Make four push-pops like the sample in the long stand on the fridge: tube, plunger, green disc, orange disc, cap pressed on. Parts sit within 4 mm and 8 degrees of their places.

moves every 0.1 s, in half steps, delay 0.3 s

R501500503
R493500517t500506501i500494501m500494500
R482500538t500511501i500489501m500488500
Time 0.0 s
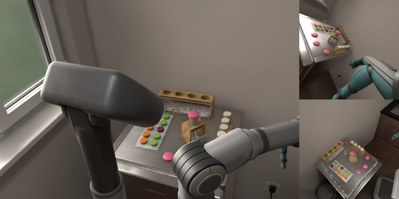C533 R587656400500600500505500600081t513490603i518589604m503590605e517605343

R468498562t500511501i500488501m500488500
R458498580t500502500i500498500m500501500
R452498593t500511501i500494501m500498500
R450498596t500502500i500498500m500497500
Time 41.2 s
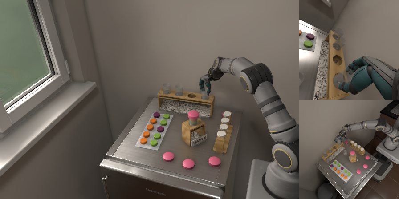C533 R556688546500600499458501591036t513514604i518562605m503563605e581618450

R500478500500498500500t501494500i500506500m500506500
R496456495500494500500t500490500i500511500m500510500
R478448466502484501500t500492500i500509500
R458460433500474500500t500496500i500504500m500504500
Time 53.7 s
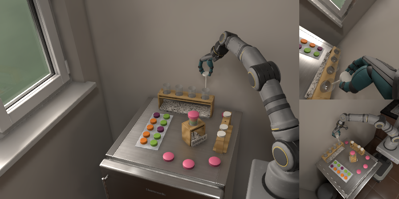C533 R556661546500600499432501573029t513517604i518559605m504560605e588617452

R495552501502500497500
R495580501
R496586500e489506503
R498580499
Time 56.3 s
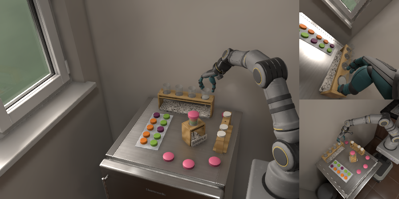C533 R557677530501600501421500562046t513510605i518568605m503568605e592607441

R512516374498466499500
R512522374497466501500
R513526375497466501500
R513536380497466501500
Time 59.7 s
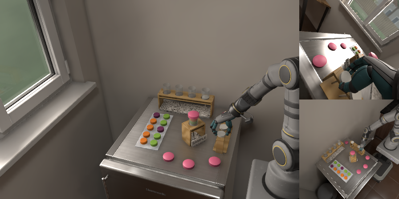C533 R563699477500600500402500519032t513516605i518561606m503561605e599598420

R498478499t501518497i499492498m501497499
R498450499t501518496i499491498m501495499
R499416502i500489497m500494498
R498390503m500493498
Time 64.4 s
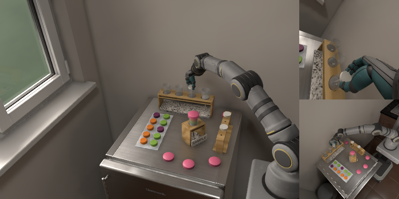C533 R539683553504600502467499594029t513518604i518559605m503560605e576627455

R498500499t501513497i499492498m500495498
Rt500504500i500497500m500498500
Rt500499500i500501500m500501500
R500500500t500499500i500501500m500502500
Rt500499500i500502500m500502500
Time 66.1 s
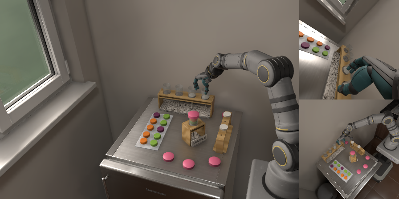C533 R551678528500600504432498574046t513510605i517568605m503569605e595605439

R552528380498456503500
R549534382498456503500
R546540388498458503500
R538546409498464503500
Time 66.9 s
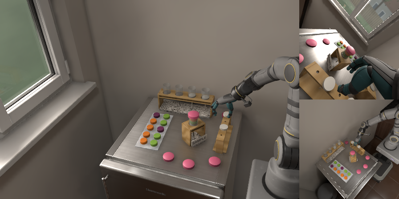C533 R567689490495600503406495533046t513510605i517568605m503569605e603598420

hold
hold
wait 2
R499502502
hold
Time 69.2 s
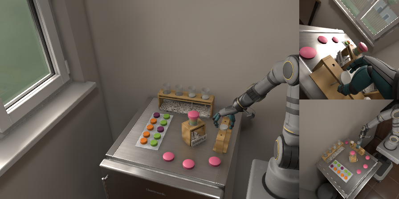C533 R568699488495600502405495529045t513510605i517568605m503568605e604600427

Rt500505500i500495500m500495500
Ri500495500m500495500
Rt500500499i501500500m500495500
R500496500t500504499i500498499m500499499
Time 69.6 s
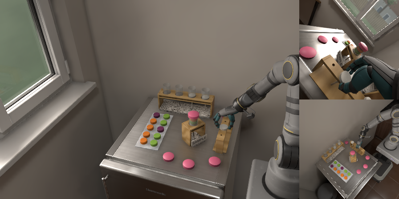C533 R568700488495600502404495529033t513516605i517562605m503562605e605600427

R500474500t501511498i500494499m501498499
R500446500t501517497i499490498m501496499
R497410501t501517496i500490498m501495498
R496386502t501517496i500489497m500494498
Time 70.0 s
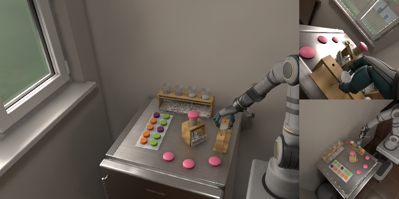C533 R568699488495600502405495529031t513517604i518560605m503560605e604599427

R485376514499504502500
R469384528499510502500
R439408548499516502500
R412432562500520500500
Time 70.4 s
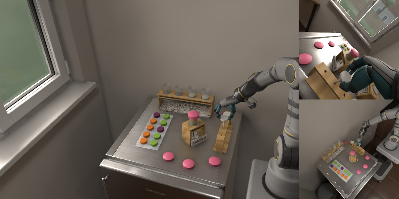C533 R567681489495600502405495530029t513518604i518560605m503560605e602597416

R392454569500524500500
R383466568500524500500
R376472564500526500500
R374476560502526501500
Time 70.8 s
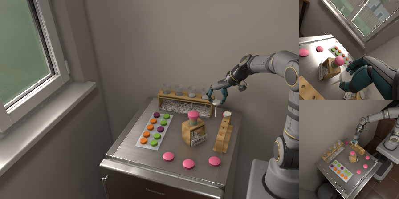C533 R555667498495600502408495540029t513518604i518560605m503560605e601597418

R370480555502526501500
R369484553502526501500
R368486550502528501500
R366488546502530501500
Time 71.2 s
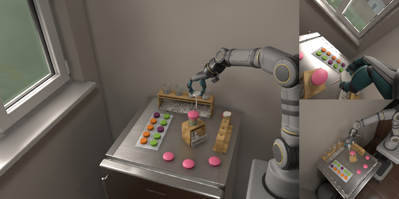C533 R534663509496600502416496553029t513518604i518560605m503560605e596601429

R365488543502532501500
R367490540502532501500
R381492536503530499500
R396496531503526499500
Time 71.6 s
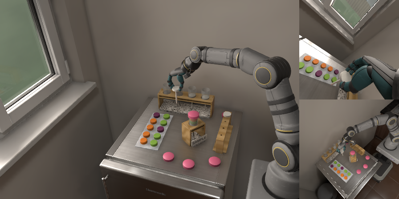C533 R512660517496600502426496567029t513518604i518560605m503560605e583608439

R419498524503520499500
R450500514502512501500
R478500506502506501500
hold
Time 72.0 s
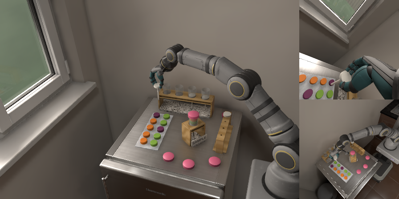C533 R493659523497600503438496578029t513518604i518560605m503560605e566625446

hold
hold
B500497501
B500488501
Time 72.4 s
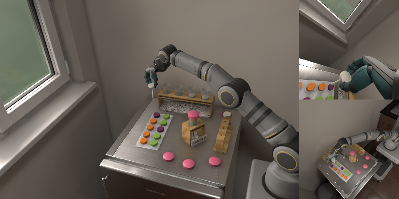C533 R490659523497600504440495580029t513518604i518560605m503560605e563629447

B500474500
B501459499
B501447500
B501440500
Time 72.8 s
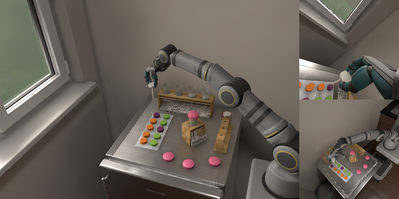C533 R491658527497600504440495580029t513518604i518560605m503560605e565629451

B501438500
B501440499
B501446500
B500456500
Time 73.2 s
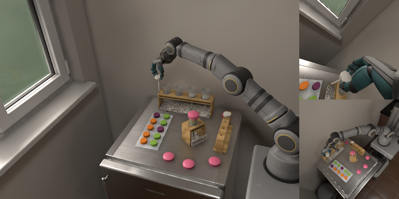C533 R500659549497600504440495580029t513518604i518560605m503560605e573629472

B500471500
B500487500
hold
hold
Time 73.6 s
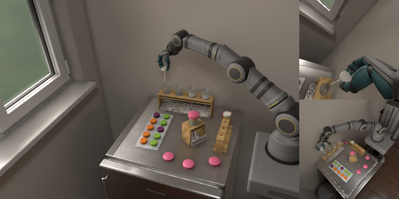C533 R508659566497600504440495580029t513518604i518560605m503560605e580629489

Rt502516496
hold
hold
hold
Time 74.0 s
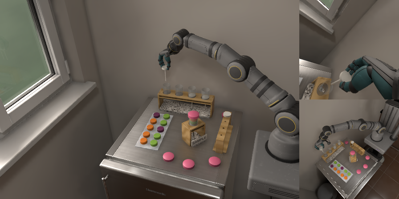C533 R507659566497600504440495580029t513518604i518560605m503560605e580629490

R498510499501494498500
R498522499500490496500
R499546497500490496500
R500564500
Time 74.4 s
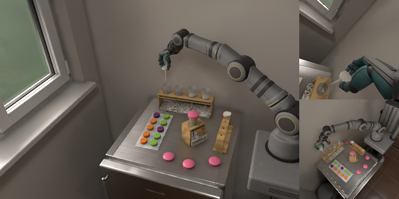C533 R507659566497600504439495579029t513518604i518560605m503560605e580629490

R500580500501498498500
R500586500
R500580500
R501564498
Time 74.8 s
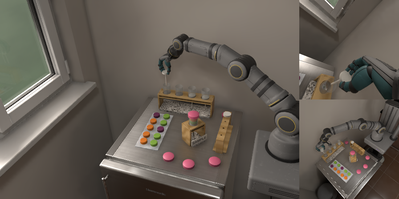C533 R507669566499600504436496577029t513518604i518560605m503560605e581628489

R502542501
R500526500
R500512500
hold
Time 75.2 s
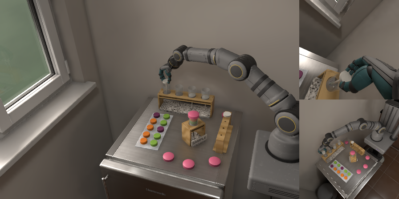C533 R507681566499600504436496576029t513518604i518560605m503560605e581628489

hold
hold
hold
hold
R502498501
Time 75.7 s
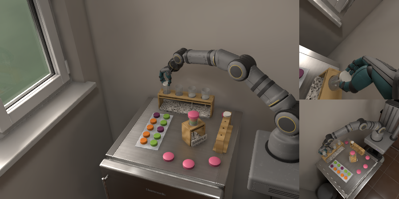C533 R507682566499600505436496576029t513518604i518560605m503560605e581628489

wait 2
R501500498t501508498i499494499m500497499
R501502498t501500500i500499500m500499500
Rt500499500i500501500m500501500
Rt500499500i500502500m500502500
Rt500499500i500502500m500503500
R503498499t500498500i500503500m500503500
R512486491500496500500t499494500i500506500m500506500
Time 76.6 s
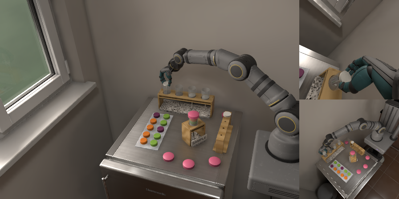C533 R508683566499600505436496576033t514516605i518561605m503561605e581628489

R528472477500492500500t499495500m500506500
R555468454498486499500
R579472433498482499500i499502500
R595480417498478499500
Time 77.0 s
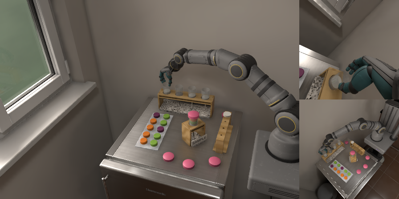C533 R508682565499600505435496576041t513512605i518566605m503566605e583624488

R602488409498478499500
R603494408497476498500
R603498408497474498500
R603502408497472498500
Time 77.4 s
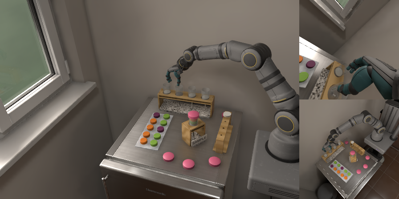C533 R521677554498600504427496568046t513510604i518568605m503569605e597608480

R603504408497470498500
R604510410497470498500
R605514413497468498500
R605520416497464498500
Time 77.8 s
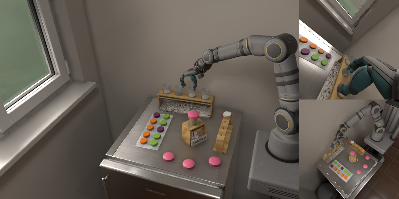C533 R539677537498600504418497557046t513510604i517568605m503569605e611599467

R607524421497462498500
R606534430497460498500
R604544443497460498500
R584552459497464498500
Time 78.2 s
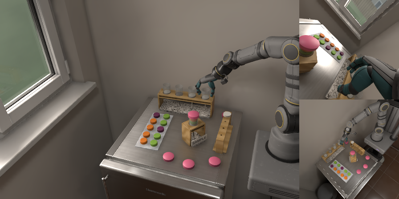C533 R557680522499600502408498540046t513510604i517568605m503569605e616596451

R560552473497472498500
R532538484
R513520494498492499500
hold
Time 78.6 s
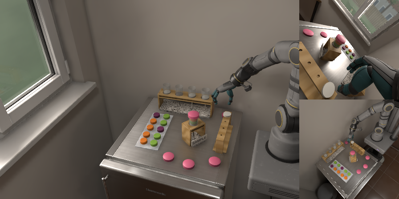C533 R574687512499600501402499519046t513510604i517568605m503569605e617596449

hold
R499500502
R499504502
R499524502498500499500
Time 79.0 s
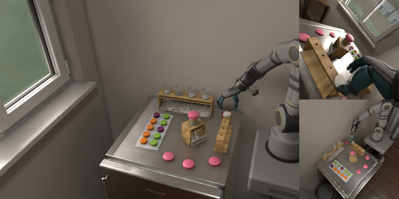C533 R577691511500600501401500514046t513510604i517568605m503569605e617596451

R499544502
R499548502
R499536502
R499520502
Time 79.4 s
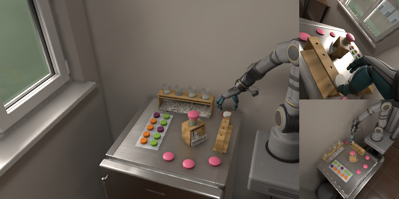C533 R577694511500600500401500514046t513510604i517568605m503569605e617596454

hold
hold
hold
hold
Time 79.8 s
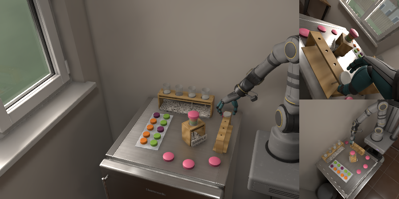C533 R577699511500600500401500514046t513510604i517568605m503569605e617597458

hold
hold
R497500501
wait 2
R499502502t500506500i500495500m500495500
hold
R498502503i500495500m500495500
Rt500504500i500495500m500495500
Rt500504500i500495500m500495500
Rt500499500i500495500m500495500
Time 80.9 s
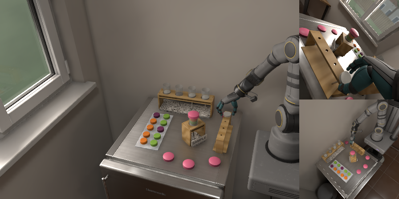C533 R577699511500600500401500514037t513514605i517564605m503565605e617597459

Ri501500500m500495500
R500496500t500505499i500498499m500500499
R500476500t501513498i500494499m500499499
R500450500t501518497i500491498m500498499
